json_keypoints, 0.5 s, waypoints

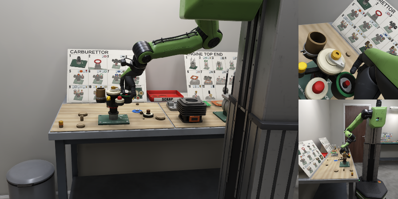R 286 -405 109, -1 1 -100, 47 -88 -2, 39, tips 15 10 114, 15 84 115, 6 44 73, -10 40 64. Base. Camera 220 719 414, -2 -96 -27, -100 1 4
{"arm": {"points": [287.2, -407.0, 229.3, 272.4, -379.3, 109.8, 300.3, -431.4, 108.9], "thumb": [15.3, 9.7, 113.8], "index": [15.1, 83.8, 115.1], "middle": [6.2, 43.8, 73.1], "ring": [-9.9, 40.1, 64.5]}, "base": [0.0, 0.0, 0.000]}

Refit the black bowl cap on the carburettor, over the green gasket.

{"arm": {"points": [284.0, -400.8, 274.1, 272.5, -379.8, 152.8, 300.4, -431.9, 155.6], "thumb": [15.3, 9.5, 114.1], "index": [15.2, 83.8, 115.3], "middle": [6.2, 43.8, 73.5], "ring": [-9.9, 40.1, 65.8]}}
